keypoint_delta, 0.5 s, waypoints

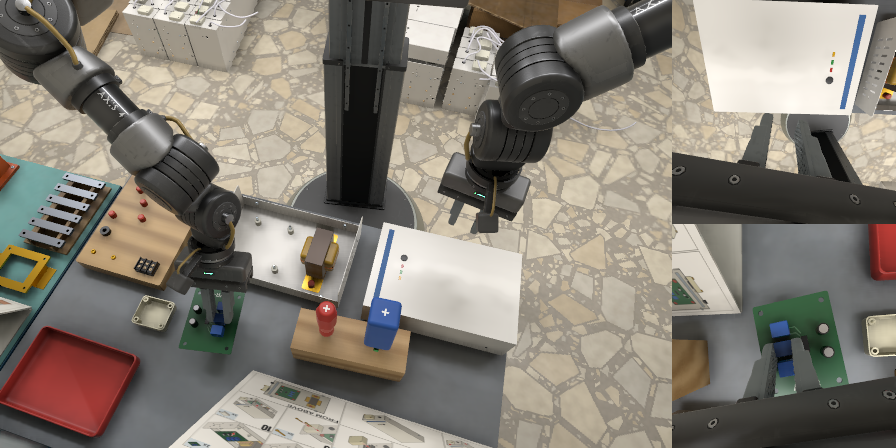R -195 721 247, -5 89 -46, -99 0 11, 18. L 209 601 360, 0 100 0, -89 0 45, 26. Base. Camera 794, 0 86 51, 100 0 0

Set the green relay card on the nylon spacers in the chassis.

R567485630467501503504501504 L500500500 B500500500
